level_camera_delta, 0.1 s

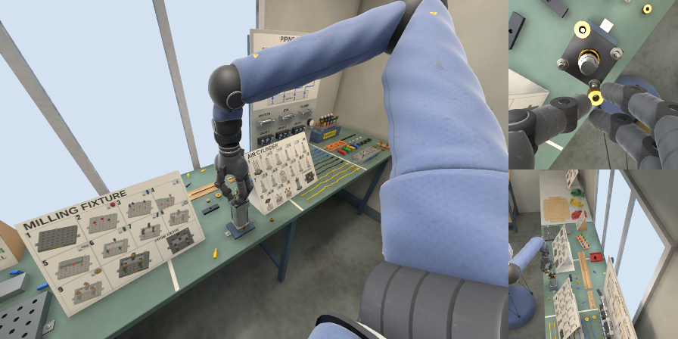R -72 416 435, 0 100 -1, 91 0 -42, 2, tips 0 -13 175, 15 17 178, -15 6 175. Base. Camera 633, 0 57 82, 100 0 0

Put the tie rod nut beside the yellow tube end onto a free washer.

R501506502501500499498t500506498i500489496m500501500 B500500500
